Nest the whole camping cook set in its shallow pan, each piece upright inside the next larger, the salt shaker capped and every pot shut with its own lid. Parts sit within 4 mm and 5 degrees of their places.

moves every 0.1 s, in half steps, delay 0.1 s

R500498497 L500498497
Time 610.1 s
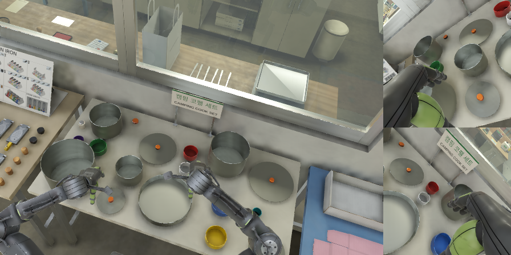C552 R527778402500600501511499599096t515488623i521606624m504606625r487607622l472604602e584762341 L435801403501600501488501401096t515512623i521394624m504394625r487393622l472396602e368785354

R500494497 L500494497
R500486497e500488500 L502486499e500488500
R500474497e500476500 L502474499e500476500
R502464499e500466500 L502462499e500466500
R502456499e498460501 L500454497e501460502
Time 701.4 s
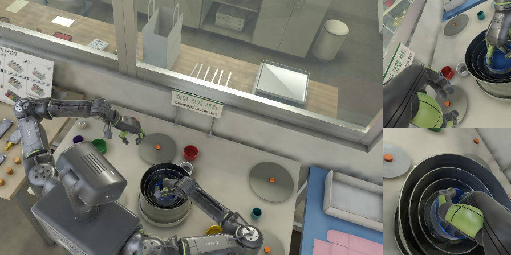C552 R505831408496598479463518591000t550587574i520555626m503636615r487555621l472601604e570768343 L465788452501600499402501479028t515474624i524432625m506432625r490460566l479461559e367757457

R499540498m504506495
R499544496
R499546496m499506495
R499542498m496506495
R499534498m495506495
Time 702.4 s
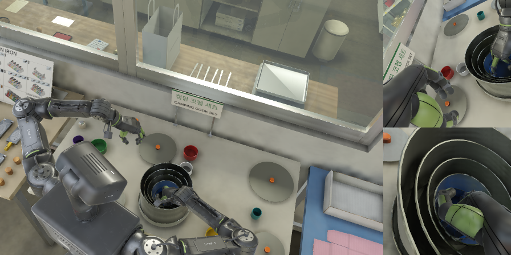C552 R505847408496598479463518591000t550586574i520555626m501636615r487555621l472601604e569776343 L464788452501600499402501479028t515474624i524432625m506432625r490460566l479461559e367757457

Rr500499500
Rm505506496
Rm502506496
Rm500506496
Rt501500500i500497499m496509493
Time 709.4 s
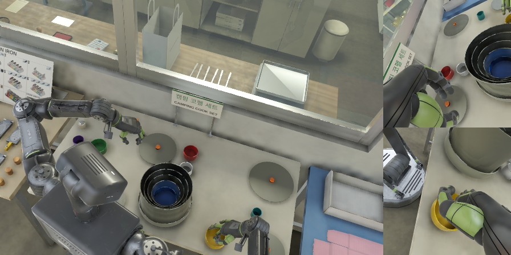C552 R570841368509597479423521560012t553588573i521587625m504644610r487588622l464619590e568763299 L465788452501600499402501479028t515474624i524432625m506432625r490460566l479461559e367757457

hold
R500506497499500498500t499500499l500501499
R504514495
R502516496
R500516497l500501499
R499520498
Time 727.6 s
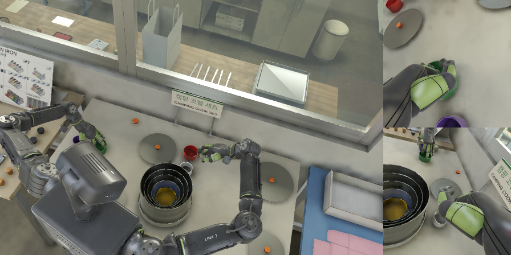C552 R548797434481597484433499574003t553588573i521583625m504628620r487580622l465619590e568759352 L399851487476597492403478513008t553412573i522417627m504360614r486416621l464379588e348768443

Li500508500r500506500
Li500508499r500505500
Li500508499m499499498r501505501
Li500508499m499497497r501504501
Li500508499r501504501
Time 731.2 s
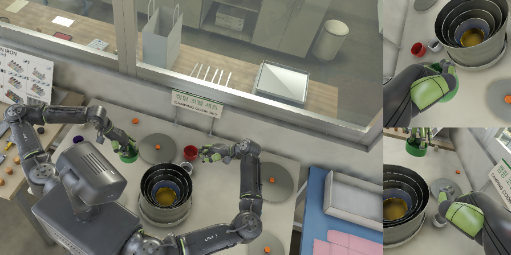C552 R548797434481597483433499574003t553588573i521583625m504628620r487580622l465619590e568759352 L452805445479597486404477484001t552412574i521427626m504366617r487425623l464379588e364761455

L582482429500486500500m503495496
L583488428502484499500m501495496e615490537
L583498428502484499500m498495497e617492531
L583506431502486499500m496495497e626498519
L580524433500486500500m496495497e625510507
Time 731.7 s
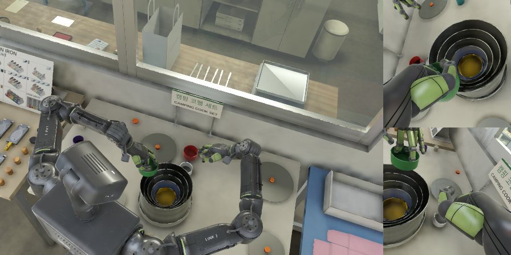C552 R548797433481597484433499574003t553588573i521583625m504628620r487580622l465619590e568759352 L475804426482597484407478471001t552412574i521427626m505366617r487425623l464379588e395760464

L574542435500486500500m496495497e613522499
L560564446500490497500e587540491
L543586461500492497500e563552487
L523594477m500495497
L508588491m502495497
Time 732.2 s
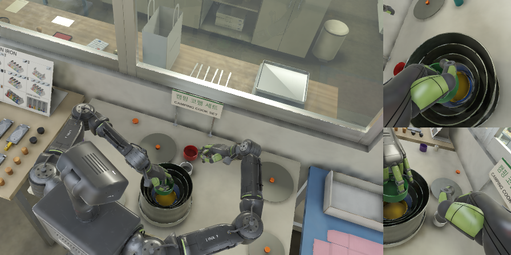C552 R548797433480597484433499574003t553588573i521583625m504628620r487580622l465619590e568759351 L491822413483597482410477463001t552412574i521427626m503366617r487425623l464379588e417770462

L500572497m503495497
L497554500i501504500m503495497
L497530500r500502499
hold
Lm498495497
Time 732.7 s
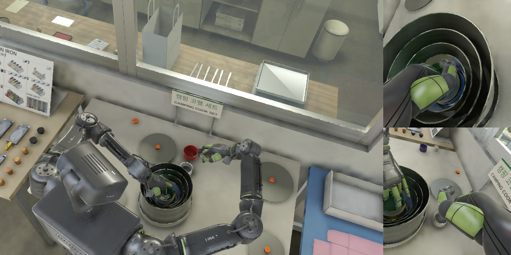C552 R548797433480597484433499574003t553588573i521583625m504628620r487580622l465619590e568759351 L491835413483597482410478464000t552412574i522427626m506366617r487425622l464379588e417778460

Li500503500m496495497
Li500503499m496495496
Lm496495496
L496498501
L496498501500498500500m499495497
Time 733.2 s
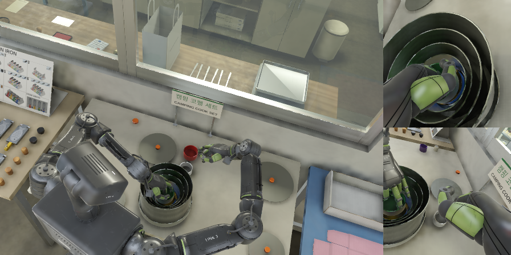C552 R548797433480597484433499574003t553588573i521583625m504628620r487580622l465619590e568759351 L491835413483597482410478463001t552412574i522426626m502367617r487426622l464379588e417778460

L496498501m501495497
Lm503495497
Lm504495497
Lm504495496
Lm502495496
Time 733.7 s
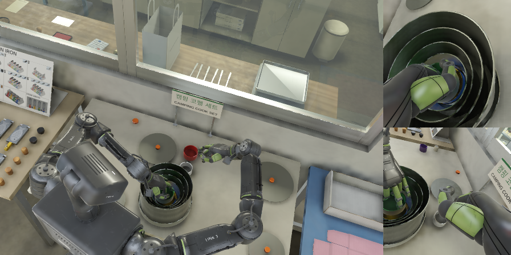C552 R548797433480597484433499574003t553588573i521583625m504628620r487580622l465619590e568759352 L491835413483597482410478463000t552412574i522427625m506367617r487425622l464379588e416778460

Lm499495496
Lm496495497
L500498497504500499500
L502498496510500500500m496495497
L503498498514500502500
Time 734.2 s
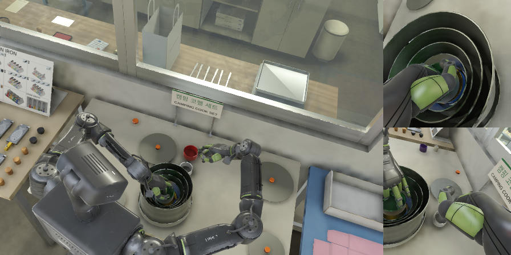C552 R548797433480597484433499574003t553588573i521583625m504628620r487580622l465619590e568759351 L491835413483597485410479462001t552412574i522427625m504367617r487426622l464379588e418778460

L503500498514500502500
L503504498513502500500i500504500m499495497
L500506497512502499500m501495497
L499510498507500499500m502495496
L498512497m504495496
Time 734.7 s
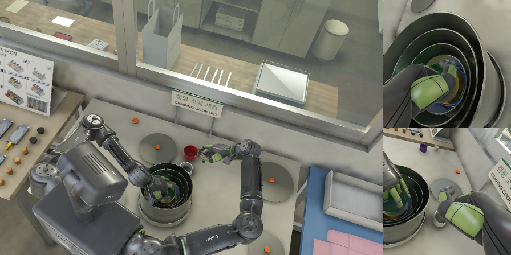C552 R548797433480597484433499574003t553588573i521583625m504628620r487580622l465619590e568759351 L492837413483598496410482460000t552412574i522427626m504367617r487426622l464379588e423778459

L499508496
L501504492
L501506494496500498500m499495496
L497510500492500496500m496495496
L495510504490500497500m496495497
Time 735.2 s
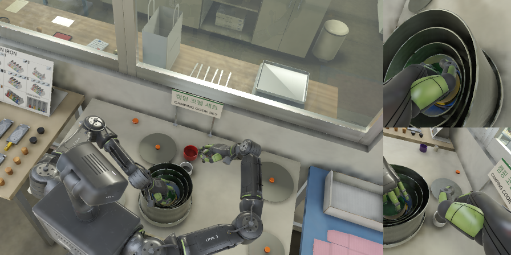C552 R548797433480597484433499574003t553588573i521583625m504628620r487580622l465619590e568759352 L493840412483598493410482461000t552412574i522427626m505367616r487425622l464379588e422781458

L494508505490500497500m496496498
L496508505489500496500
L495510504489500496500m498495497e477504503
L496514501m500495496e486504501
L496518498496500498500m502495497e493508498
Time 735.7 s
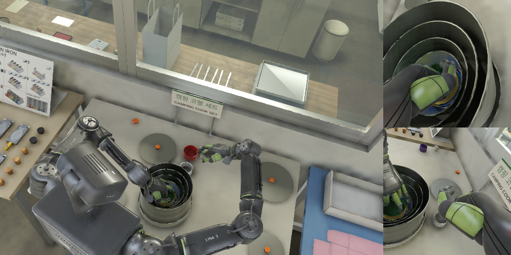C552 R548797433480597484433499574003t553588573i521583625m504628620r487580622l465619590e568759352 L492843413486598485409481463000t552412574i522427626m503367617r487426622l464379588e417782459

L498512497m503495496
Lm503495497
hold
Lm500496497
Lt501499499i501501500m498492496r499500501l500502502
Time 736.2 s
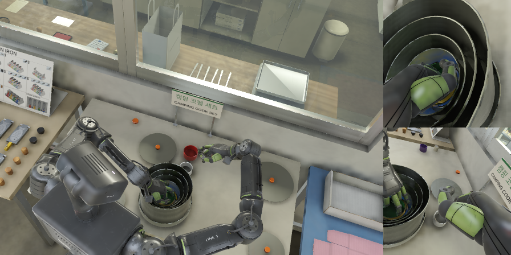C552 R548797433480597484433499574003t553588573i521583625m504628620r487580622l465619590e568759351 L492845412486598483409481463000t552412574i522428626m506367617r487425622l464379588e416783459

L496502498500498500500m496492496
L495506496501498502500m495492496
L495506496t500500499m495490493
L497502500i500504499m497488491
L497502500i500505499m499485488r500501499
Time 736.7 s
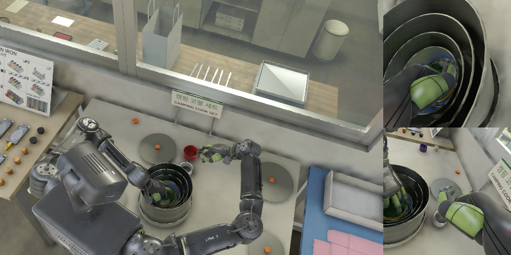C552 R548797433480597484433499574003t553588573i521583625m504628620r487580622l465619590e568759351 L492846412486598484410480462002t553411573i522424626m502364616r486424623l464381590e417784458

Lm502484486
Lm504484486r500501500
Lm504485486r500502500
Lm503485486r500504500
Li499508499m501488490r500502501
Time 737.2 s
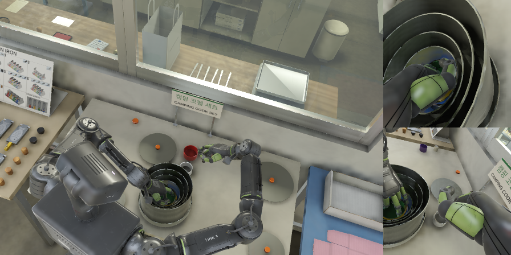C552 R548797433480597484433499574003t553588573i521583625m504628620r487580622l465619590e568759352 L491846412486598484410480462004t553411573i522423626m506362615r486421623l464381590e417784458

Li500487500m498510505r500492501
Li500481499r500487500
Li501481499r499485498
Li500492499r500496498
Li499502500r501503499
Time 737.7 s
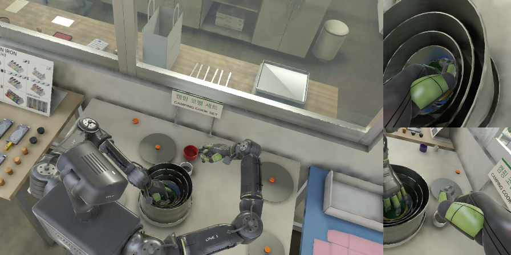C552 R548797433480597484433499574003t553588573i521583625m504628620r487580622l465619590e568759352 L492846412486598484410480462009t553411573i522404625m505372620r486407622l464381590e417784458

Li499506500r501506500
hold
hold
Lr501500499
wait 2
L497480500
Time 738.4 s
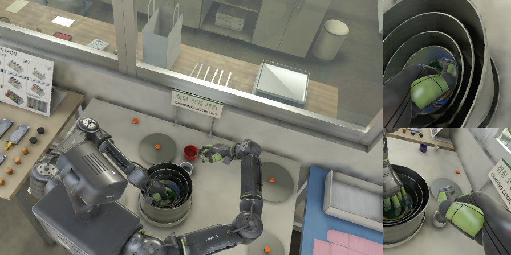C552 R548797433480597484433499574003t553588573i521583625m504628620r487580622l465619590e568759351 L492846412486598484410480462006t553411573i521410625m505372620r488412621l464381590e417784458

L497458500
L497434500
L497418500
L496408498e509444511
L496404498e510438510
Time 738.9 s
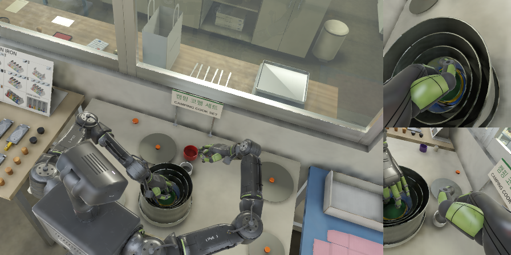C552 R548797433480597484433499574003t553588573i521583625m504628620r487580622l465619590e568759351 L492828412486598484410481462006t553411573i521410625m505372620r488412621l464381590e418774461

L499406498e511440507
L499414498
L499434498
L496454498
L497476500
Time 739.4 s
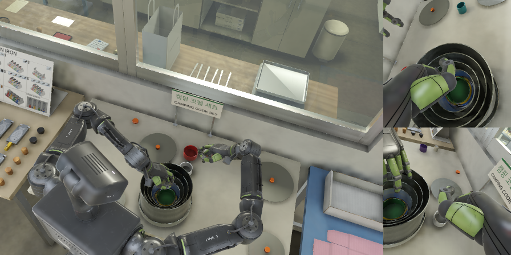C552 R548797433480597484433499574003t553588573i521583625m504628620r487580622l465619590e568759351 L492808412486598484410481462006t553411573i521410625m505372620r488412621l464381590e419762462

hold
hold
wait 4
L496500498
hold
hold
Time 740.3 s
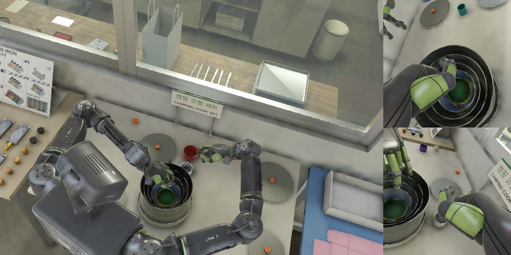C552 R548797433480597484433499574003t553588573i521583625m504628620r487580622l465619590e568759351 L492808412486598483410480462006t553412573i521410625m505372620r488412621l464381590e420762462

hold
Lt503501502m500501501
Lt514514516i498495501m499522506r500507499l501502502
Lt513543537i496490500m499558498r500530489l503518511
Lt487574548i495487499m501577467r502545466l510558510
Lt456577536i496490498m502556454r502537451l513575482
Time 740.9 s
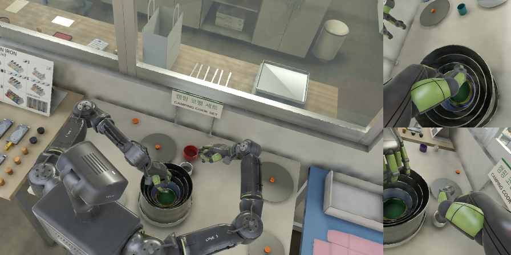C552 R548797433480597484433499574003t553588573i521583625m504628620r487580622l465619590e568759351 L492808412486598483410480462020t566451610i517400625m504432616r488444608l470406603e420762462

Lt452559514m502524462r502516459l509556458
Lt469533499m501505485
Lm501502493r500499493l504501481
Lt494506498m500501495r500500498
R507498492502502496500 L505498509500498500500t496495501i500504502
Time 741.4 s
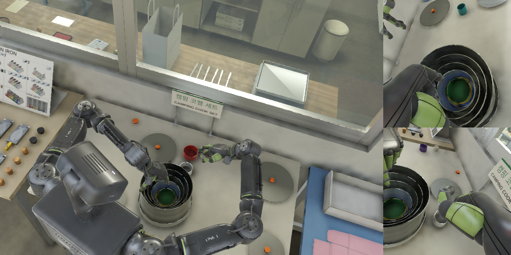C552 R548797433480597484433499574003t553588573i521583625m504628620r487580622l465619590e568759351 L492808412486598483410481462072t518512623i515395624m506457576r490460566l479461560e419762462

R521498481505506494500 L514496527502496499500t497496501m500500499l500500499
R543498467509514488500 L525498549503494498500t499496501i500505501
R562498452511520484500e518494425 L537500570504490495500t500495501i500505501
R571498445514522482500e516492417 L545502584505488494500t500490502i500510502m500500498r500500498l500500498
R572498446514522482500e511496416 L549502589508488494500t500499500i500499500m500499500r501500500l501500500
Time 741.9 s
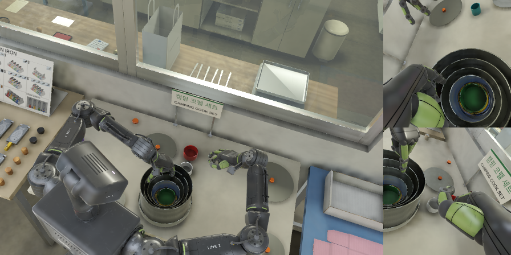C552 R562797424490599494444500583003t553588573i521583625m504628620r487580622l465619590e572758335 L500808428490598485412484455058t515503625i515404626m506457574r490460566l478461559e417762463

R563498454509520483500e504498431 L550506590508490494500i500497499m500500501r500500501
R544498466507516487500e502498453 L548510592506490495500m500500501r500500501l500500501
R525498480504510492500 L547514593506488495500
R508498491 L548516592507488492500
R499496498500500497500 L549520589507488492500e527510492
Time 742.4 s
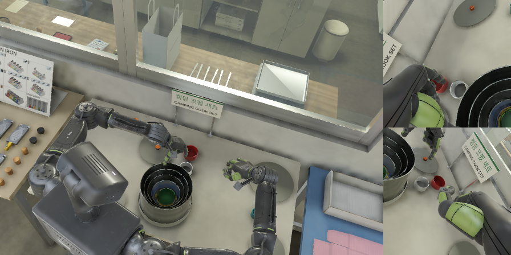C552 R574798417500600501454499589003t553588573i521583625m504628620r487580622l465619590e573757323 L514812453495599490417490445062t515505625i515401625m506456574r490460566l478461560e421764462

L547526587508488494500e537508489
L548530584508488494500e542516485
L545540581508488494500e547524482
L543550578508490494500e547524479
L538564569506490495500
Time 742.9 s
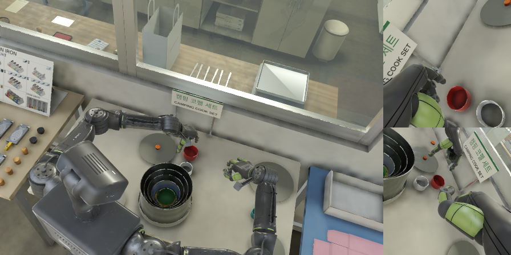C552 R574797417501600501454500589003t553588573i521583625m504628620r487580622l465619590e573757323 L527823477499600496423497436062t515505625i515401625m506456574r490460566l478461560e432769458

L531572557505492496500
L522582538505494496500
L513576520
L505560506
L499536498
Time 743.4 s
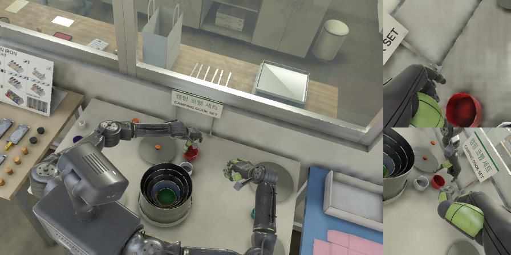C552 R574797417501600501454500589003t553588573i521583625m504628620r487580622l465619590e573757323 L532843487500600499426499433062t515505625i515401625m506456574r490460566l478461560e442779450

L498514497
hold
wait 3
R494498499
hold
R494498499 L496496498
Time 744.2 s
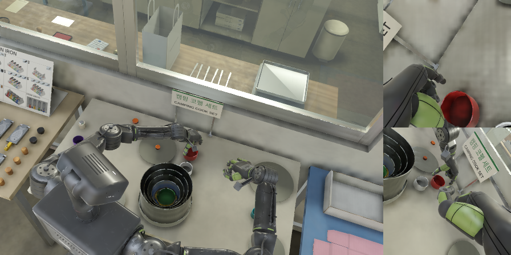C552 R573797417501600501454500589003t553588573i521583625m504628620r487580622l465619590e573757323 L532845487501600499426500433062t515505625i515401625m506456574r490460566l478461560e442780450

hold
hold
hold
L492508499501500502500
L487520500
L488526501
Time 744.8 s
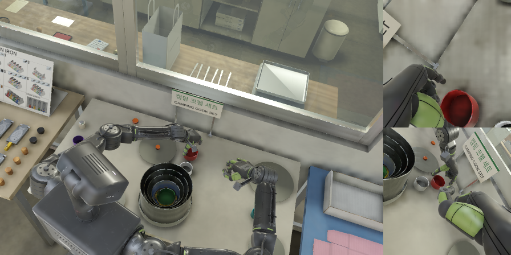C552 R573798417501600501454500589003t553588573i521583625m504628620r487580622l465619590e573757323 L531848487500600499426500433062t515505625i515401625m506456574r490460566l478461560e441781450

L494524499502498499500
L498514497
hold
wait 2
Lt500489500i500513501
hold
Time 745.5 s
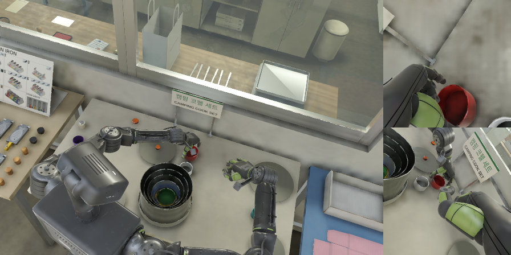C552 R573798417501600501454500589003t553588573i521583625m504628620r487580622l465619590e573757323 L531851487500600500426500432061t515505625i515401625m506456574r490460566l478461560e442783449

Lt500490500i500512500
Lt500502500i500498500
Lt500496500i500503500m500500499r500500499l501500499
Lt500490500i500509500m500500497r500500497l501500497
Lt500486500i500514500
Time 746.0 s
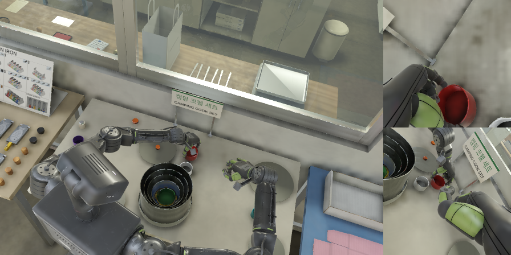C552 R573798417501600501454500589003t553588573i521583625m504628620r487580622l465619590e573757323 L531851487500600500426500432048t515497625i515411626m506456574r490460566l479461559e442783449

Li501513500m500500497r500500497l501500497
L496490498t500485500i501515500m500500497r500500497l501500497
L496476498m500500497r500500497
L496458498t501485500m500500497r500500497l500500498
L495440496m500500497r500500497l500500498e492464516
